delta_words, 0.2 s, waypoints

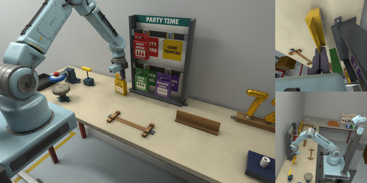R -95 478 953, 12 99 -12, 66 0 75, 1. Camera 598, -1 52 86, 100 3 0

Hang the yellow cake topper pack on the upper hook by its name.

R up 5 close 1
